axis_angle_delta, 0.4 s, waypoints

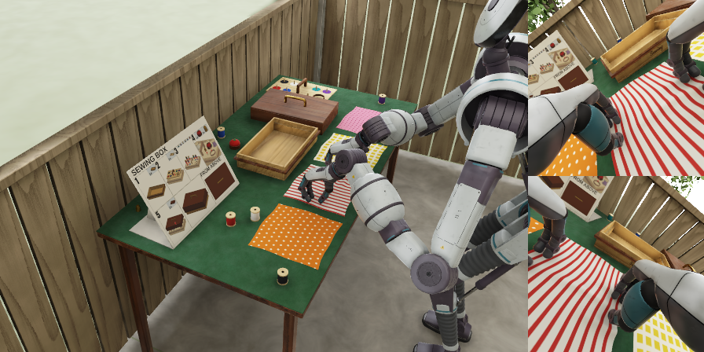R 574 31 20, 3 0 -100, 100 -7 3, 23, tips 22 39 152, 30 83 155, 6 82 154. L 589 228 20, 3 0 -100, -100 6 -3, 20, tips 22 -41 152, 30 -80 154, 6 -82 154. Base. Camera 118 1625 1158, 36 -73 -58, -89 -45 1

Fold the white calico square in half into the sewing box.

right position: -0.1 0.0 -0.3; rotation: -0.83 0.51 0.22 0.2; gripper: 0.0; thumb: 0.2 2.4 -0.6; index: 0.0 -1.8 -0.5; middle: 0.0 -1.0 -0.2
left position: 0.0 0.0 -0.4; rotation: 0.55 0.81 -0.20 0.1; gripper: 0.3; thumb: 0.1 -1.2 -0.3; index: 0.0 1.0 -0.2; middle: 0.0 0.6 -0.1
base: 0.0 0.0 0.0
